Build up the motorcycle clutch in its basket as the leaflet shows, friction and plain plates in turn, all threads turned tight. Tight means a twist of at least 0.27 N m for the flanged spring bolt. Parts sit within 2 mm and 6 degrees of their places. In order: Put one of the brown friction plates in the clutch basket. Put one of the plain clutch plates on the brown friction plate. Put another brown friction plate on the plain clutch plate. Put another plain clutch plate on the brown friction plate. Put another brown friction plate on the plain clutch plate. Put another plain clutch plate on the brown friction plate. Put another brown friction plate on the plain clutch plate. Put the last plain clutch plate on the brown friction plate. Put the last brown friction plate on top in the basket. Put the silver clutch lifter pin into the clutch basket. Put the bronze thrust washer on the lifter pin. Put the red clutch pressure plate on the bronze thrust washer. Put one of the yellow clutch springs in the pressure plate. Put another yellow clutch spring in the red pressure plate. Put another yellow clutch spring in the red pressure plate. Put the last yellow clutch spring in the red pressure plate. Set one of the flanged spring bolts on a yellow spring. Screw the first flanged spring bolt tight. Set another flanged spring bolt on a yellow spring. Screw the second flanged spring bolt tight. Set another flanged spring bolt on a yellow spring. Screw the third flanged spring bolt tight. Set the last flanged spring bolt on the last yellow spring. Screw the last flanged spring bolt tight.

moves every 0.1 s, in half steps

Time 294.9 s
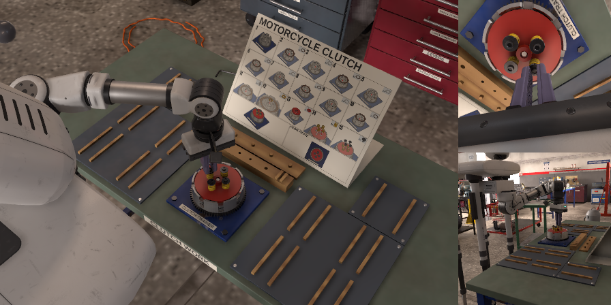C549 R487734438500600499406500467009e397681443

R499500498500614500500e506550517
R501500497500614500500
R499500498500614500500e504524507
R499500498500616500500e501508502
R499500498501616502500e504508503
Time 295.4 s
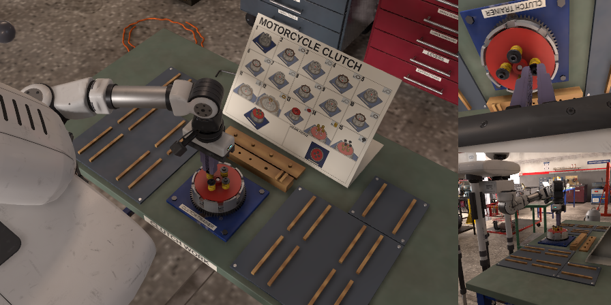C549 R487734438501600499424501565009e398689446

R499500498501614502500e500498500
R499500498498614501500
R499500498498614501500e499494498
R499500498500614500500
R499500498500614500500e499496498
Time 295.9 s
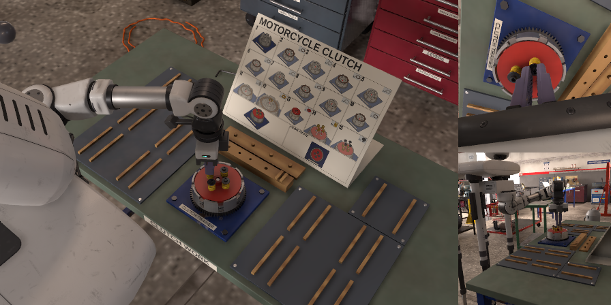C549 R487734438501600500518500598009e398690446

R499500498501616502500e502494499
R499500498501616502500e505502502
R499500498500614500500e502498499
R499502498498614501500
R499502498498614501500e502496499
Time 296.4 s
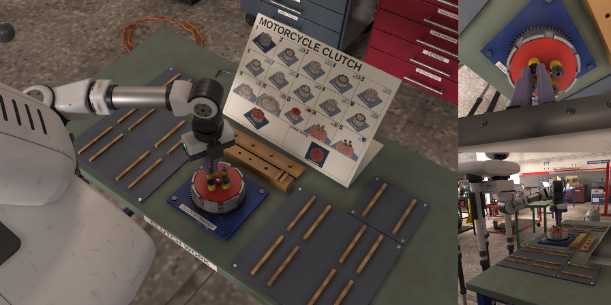C549 R487734438500600499594500534009e398691446

R500500500501616502500e503500501
R499500498501616502500e500496500
R500500500500614500500e500500500
R500502500498614501500e499494498
R500502500500614500500e499498498
